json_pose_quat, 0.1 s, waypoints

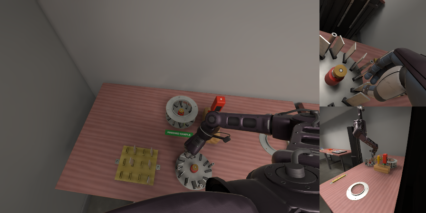R 274 -207 123, -2 6 -100, -50 86 7, 9, tips 13 29 105, 20 50 106, 6 50 105, -9 34 55, -18 33 49. Base. Head -14 56. Camera 125 -24 797, 53 -13 -84, -23 -97 0
{"arm": {"position": [0.274, -0.207, 0.123], "rotation": [0.003, 0.260, -0.965, -0.034], "gripper": 0.009, "thumb": [0.013, 0.029, 0.105], "index": [0.020, 0.050, 0.106], "middle": [0.006, 0.050, 0.105], "ring": [-0.009, 0.034, 0.055], "little": [-0.018, 0.033, 0.049]}, "base": [0.000, 0.000, 0.000], "head": [-0.236, 0.986]}

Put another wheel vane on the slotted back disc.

{"arm": {"position": [0.270, -0.205, 0.125], "rotation": [0.002, 0.265, -0.964, -0.032], "thumb": [0.013, 0.028, 0.104]}, "base": [-0.029, 0.035, -0.146]}
